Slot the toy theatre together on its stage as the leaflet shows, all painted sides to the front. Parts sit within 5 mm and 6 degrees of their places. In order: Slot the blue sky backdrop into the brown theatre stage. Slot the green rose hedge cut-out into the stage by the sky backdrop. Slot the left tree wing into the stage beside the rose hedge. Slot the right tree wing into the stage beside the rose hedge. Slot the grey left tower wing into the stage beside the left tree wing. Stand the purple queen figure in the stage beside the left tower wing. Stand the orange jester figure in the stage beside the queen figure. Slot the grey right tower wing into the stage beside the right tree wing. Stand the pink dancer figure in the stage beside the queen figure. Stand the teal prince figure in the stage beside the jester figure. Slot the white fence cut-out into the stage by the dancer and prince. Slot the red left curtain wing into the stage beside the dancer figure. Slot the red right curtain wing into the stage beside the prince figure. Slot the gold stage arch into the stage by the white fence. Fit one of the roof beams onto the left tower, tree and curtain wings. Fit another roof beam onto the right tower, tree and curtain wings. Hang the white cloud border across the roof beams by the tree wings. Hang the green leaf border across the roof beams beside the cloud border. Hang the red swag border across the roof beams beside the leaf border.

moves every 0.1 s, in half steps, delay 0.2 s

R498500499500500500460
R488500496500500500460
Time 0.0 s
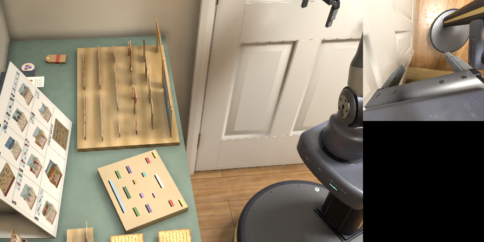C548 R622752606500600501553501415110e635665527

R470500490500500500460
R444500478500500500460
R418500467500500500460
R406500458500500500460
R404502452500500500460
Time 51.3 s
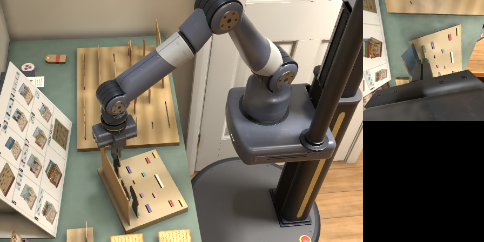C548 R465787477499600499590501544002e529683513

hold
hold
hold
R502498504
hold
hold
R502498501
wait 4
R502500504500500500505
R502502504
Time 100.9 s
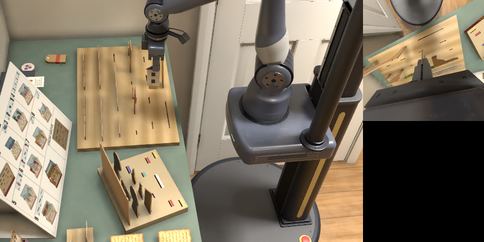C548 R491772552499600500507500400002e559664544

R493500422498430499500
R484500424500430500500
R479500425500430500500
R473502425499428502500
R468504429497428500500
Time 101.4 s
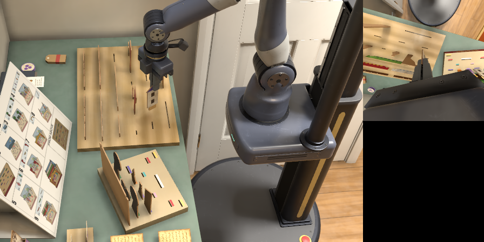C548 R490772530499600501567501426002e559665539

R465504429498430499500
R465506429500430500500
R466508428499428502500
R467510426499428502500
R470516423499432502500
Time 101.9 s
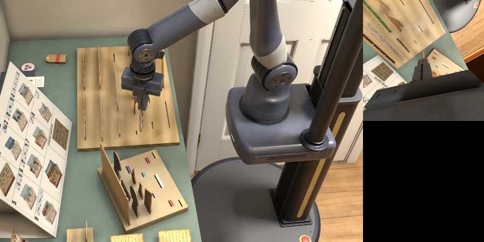C548 R481773510500600500599500485002e549668532

R472524420500438500500
R476536425500458500500
R482546440499480502500
R492546467
R497538490
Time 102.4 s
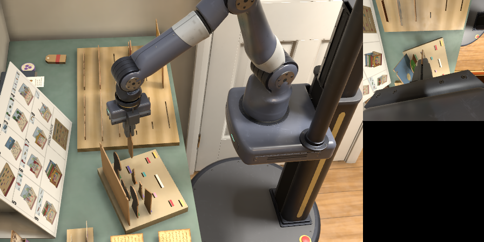C548 R473781487499600500590500543002e536677518

R500520503
R502504504
hold
R502498501
hold
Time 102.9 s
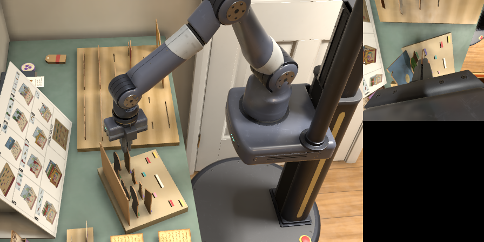C548 R472788484499600500590501544002e533679517

hold
R500498503
hold
R502498504
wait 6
R502500501500498500505
R502502501
R500506503
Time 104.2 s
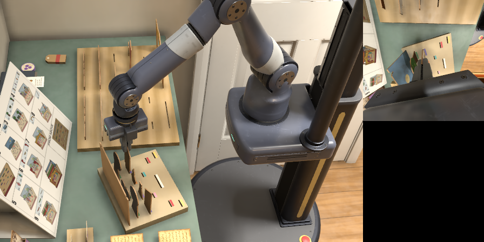C548 R472787484499600500590501544002e533679517

R500510503
R502514501
R502516501500500500505
R502514501
R502512501
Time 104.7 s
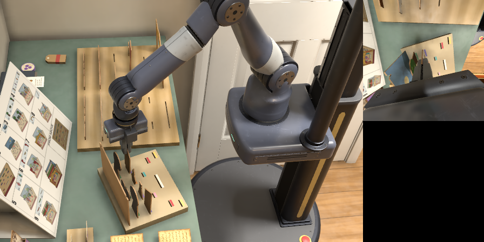C548 R472790484499600500590501544003e532680516

hold
hold
hold
R502498501498500499514
R502496501
hold
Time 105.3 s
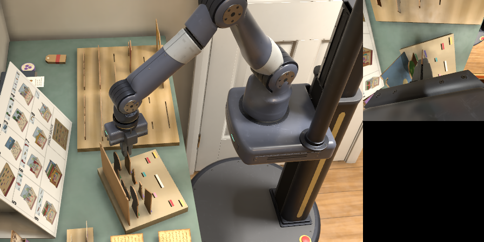C548 R472793484499600500590501545003e531681516

R500494503
R500480503
R500464503500500500506
R503446517
R503436537
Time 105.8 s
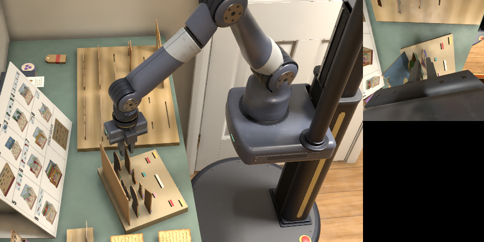C548 R472791485499600499590501545017e532680516

R503442567500506500500
R503460590500510500500
R502476601500512500500
R502488606500514500500
R503496607501514498500
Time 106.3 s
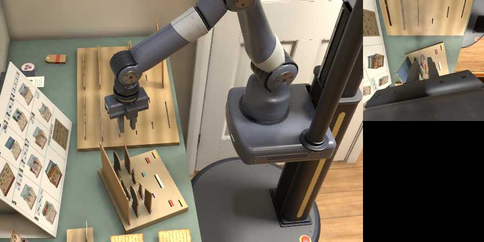C548 R472777498499600499591501541023e539673525

R503502607503514500500
R500504607502516501500
R502508606500516500500
R502512606500514500500
R501518603503514500500
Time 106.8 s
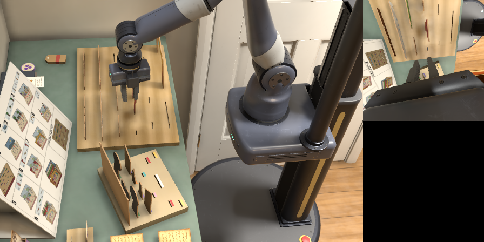C548 R472776529499600499596501527023e542670538

R500526602503514500500
R500534594502512501500
R500546577500508500500
R501554553
R500548527
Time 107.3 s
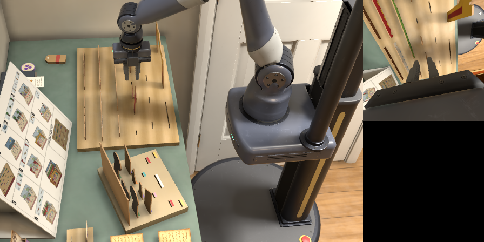C548 R472782554499600500599501515023e539672546

R501534508502500501500
R502518501
hold
hold
hold
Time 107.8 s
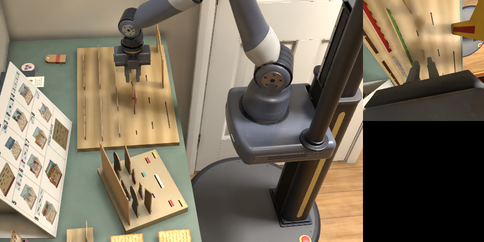C548 R471793562499600500599501514023e532676550

hold
hold
R501500498
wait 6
R500510500
R501522498
R501536498
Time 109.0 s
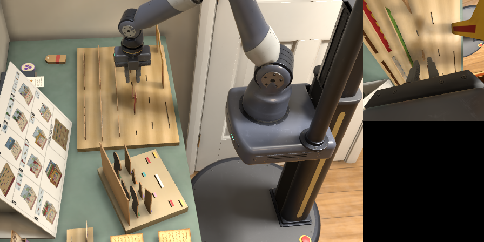C548 R471793561499600500599501514023e531677550

R500542500
R502536501
R502524501
R502512501
R500502500
